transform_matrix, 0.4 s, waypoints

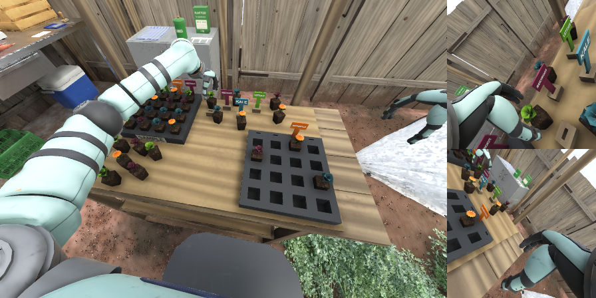R 463 -343 200, 0 0 -100, 97 25 0, 64, tips 12 1 104, 18 77 105, 3 77 105. L 693 173 92, 0 0 -100, -94 35 0, 62, tips 13 -2 105, 17 -77 106, 4 -76 105. Base. Head 10 46. Camera 153 13 466, 56 12 -82, 17 -98 -3
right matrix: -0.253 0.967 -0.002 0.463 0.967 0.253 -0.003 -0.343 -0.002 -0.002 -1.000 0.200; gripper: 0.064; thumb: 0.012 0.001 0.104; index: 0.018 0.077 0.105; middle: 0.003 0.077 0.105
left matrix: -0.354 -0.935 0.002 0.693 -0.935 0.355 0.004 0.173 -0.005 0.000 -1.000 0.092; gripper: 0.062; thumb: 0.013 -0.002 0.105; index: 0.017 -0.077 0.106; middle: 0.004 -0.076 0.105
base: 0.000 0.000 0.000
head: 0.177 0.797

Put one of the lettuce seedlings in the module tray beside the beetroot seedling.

right matrix: -0.246 0.969 -0.006 0.530 0.969 0.246 0.001 -0.283 0.003 -0.005 -1.000 0.181; thumb: 0.013 0.001 0.104
left matrix: -0.348 -0.937 0.003 0.692 -0.937 0.348 0.005 0.174 -0.006 -0.001 -1.000 0.055; gripper: 0.030; thumb: 0.013 -0.018 0.105; index: 0.017 -0.059 0.106; middle: 0.004 -0.060 0.105
base: 0.000 0.000 -0.001
head: 0.175 0.796
